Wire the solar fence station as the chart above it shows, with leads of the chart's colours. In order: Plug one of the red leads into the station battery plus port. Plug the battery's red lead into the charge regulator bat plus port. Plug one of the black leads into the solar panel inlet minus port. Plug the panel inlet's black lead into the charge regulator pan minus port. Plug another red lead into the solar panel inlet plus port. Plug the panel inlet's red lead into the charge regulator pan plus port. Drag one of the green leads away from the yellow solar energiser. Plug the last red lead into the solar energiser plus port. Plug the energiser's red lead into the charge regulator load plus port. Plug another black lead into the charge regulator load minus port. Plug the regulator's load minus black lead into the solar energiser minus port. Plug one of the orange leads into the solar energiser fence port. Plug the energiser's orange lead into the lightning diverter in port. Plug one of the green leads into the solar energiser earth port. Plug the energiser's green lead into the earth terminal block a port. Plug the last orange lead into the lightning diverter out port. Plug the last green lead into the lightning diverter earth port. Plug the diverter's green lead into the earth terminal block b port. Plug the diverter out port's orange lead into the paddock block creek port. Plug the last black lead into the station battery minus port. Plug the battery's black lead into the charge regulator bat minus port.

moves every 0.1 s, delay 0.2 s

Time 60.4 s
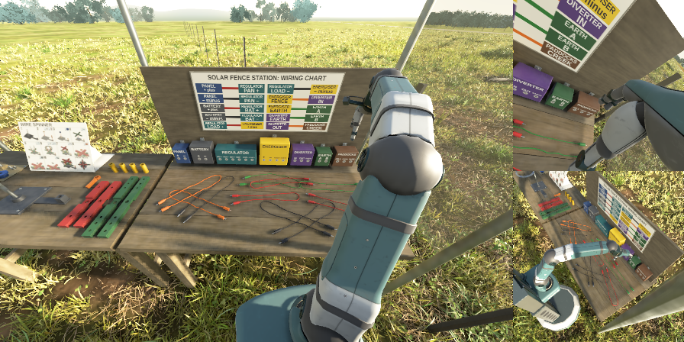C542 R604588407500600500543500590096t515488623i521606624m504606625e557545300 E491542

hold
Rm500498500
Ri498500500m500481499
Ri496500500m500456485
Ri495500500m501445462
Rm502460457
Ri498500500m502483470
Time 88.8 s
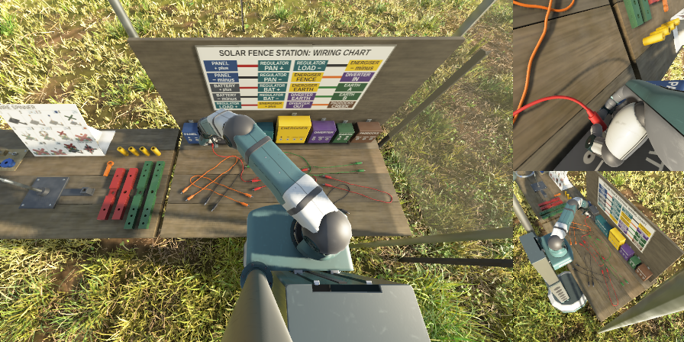C564 R441710397538584538409541499002t518535605i518558607m506545562e492599327 E500564

Rt502515492i503486491
Rt502517491i504484489
R499498501505498503500t502520488i504481486
R499497501514495509500t503521488
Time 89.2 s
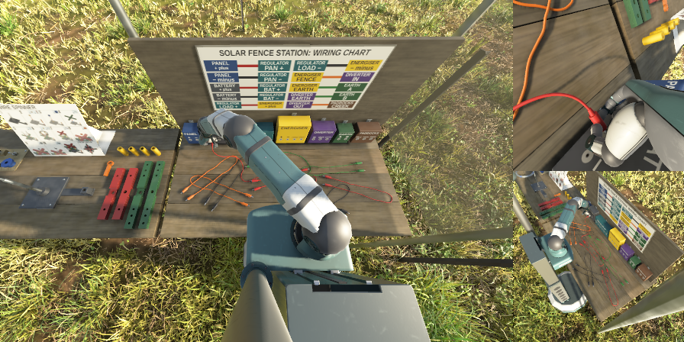C564 R441710398538584538409541499001t518535605i518558607m506545562e492599327 E500564

R500496501516494510500t503522487i505479485
R500497503510497506500
R499497506
R499497509
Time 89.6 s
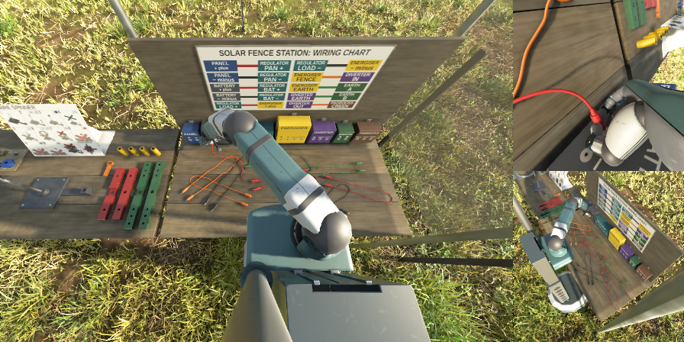C564 R441710398530582550406535499000t518536605i519559607m506545562e493594326 E500564

R499497512
R499497513500501500500
R499496513
R500496512
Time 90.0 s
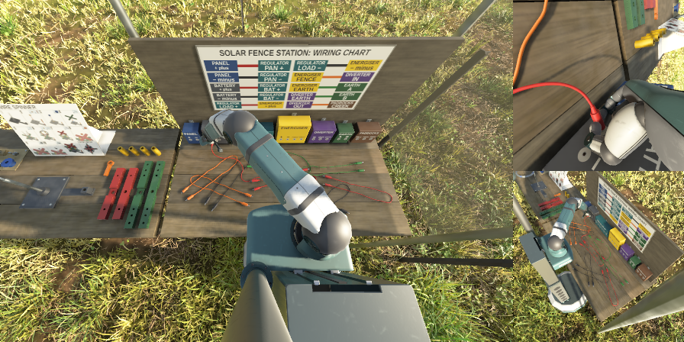C564 R440710400527580554405532499000t520537605i519559608m506545562e493595327 E500564

R500496512501501501500
hold
hold
hold
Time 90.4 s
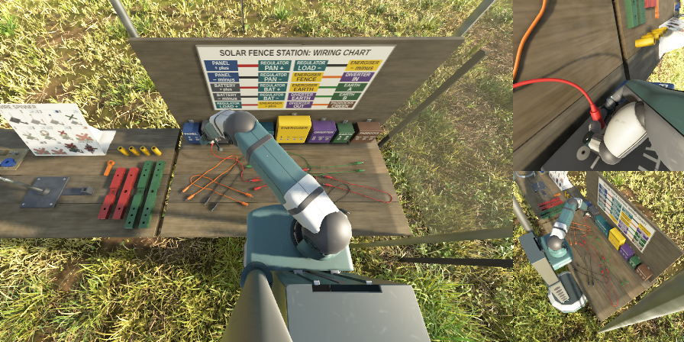C564 R441709402527580554405533500000t522537604i519559607m506545562e494595328 E500564

hold
R500498508
hold
hold
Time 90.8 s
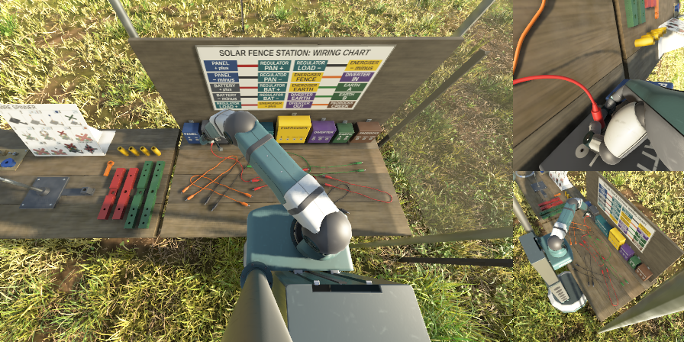C564 R440709402527579555405533499000t521537605i518559608m506545562e493595328 E500564

R500497503t500511494i502488493
R500497497498501500500t501500500i500499500
R500497492494503498500t501498500i500502500
R501498488489505495500t501497500i500504500
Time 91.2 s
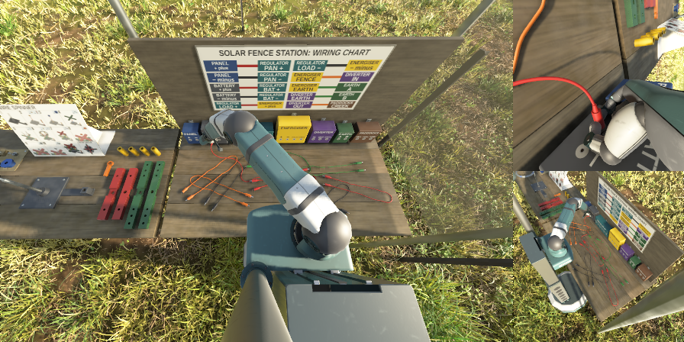C564 R440709401526579555405532499001t521536605i518559608m506545562e493595327 E500564

R500499486487506494500t501497500i500503499
R500500486487506493500t500498500
R500500487487506493500t499499500i500502500m500499503
R501499488488506493500t498499500m500499506
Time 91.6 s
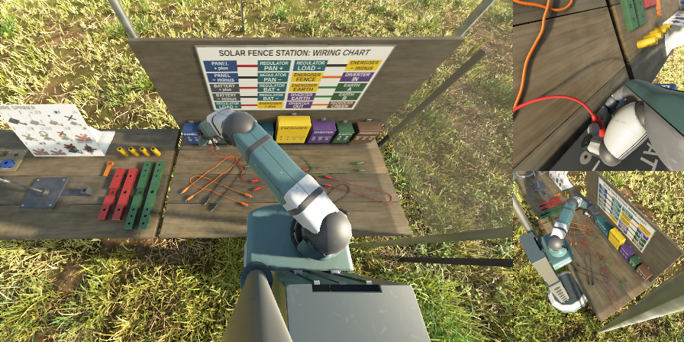C564 R440709397533584544407537500006t522533606i518562608m506545562e492595326 E500564

Rt497498501
R500500497497501498500m500500506
Rm500500506
Rt499499500m500500505
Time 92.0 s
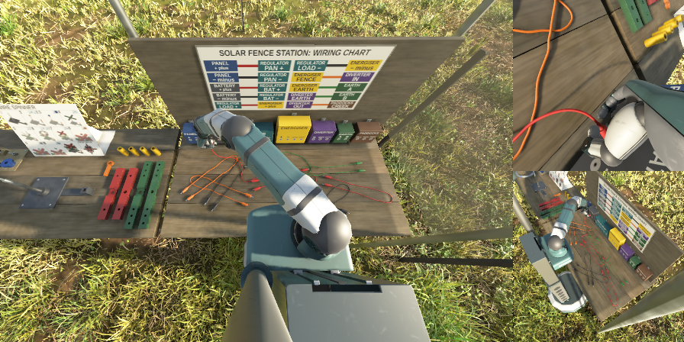C564 R441709392543586528411545500008t519531606i518564608m506544568e491599326 E500564

Rt499505500i500495500m500500503
R501501500
R501502501i501495500
Ri501494500
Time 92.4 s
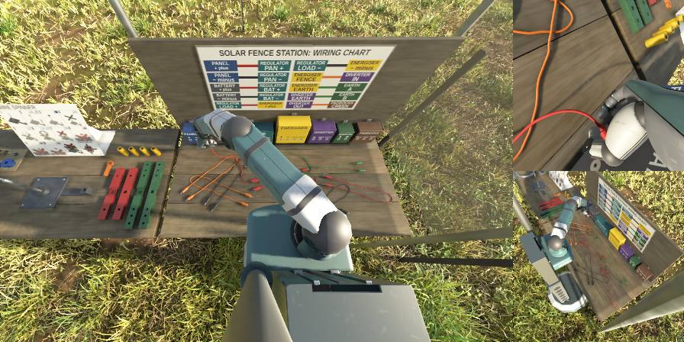C564 R440709391543586528411545500006t518532607i518562608m506544574e491599326 E500564

hold
R500500501t500501500i500494500
R500500503t500502500i500494499
R500500505500501500500t500503500i500499500
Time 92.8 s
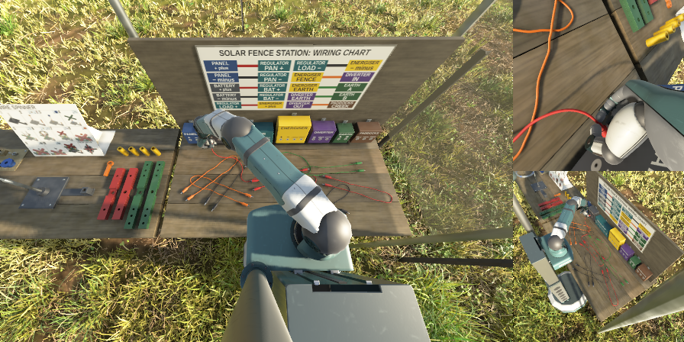C564 R441709392543586528411545500000t518535607i519556609m506544574e491600326 E500564

R500499507t500503498i501495497
R500499509t501513492i503486491m500500498
R500500510500501500500t503521485i505479484m500500497
R500499510t502523484i505478483m500500497
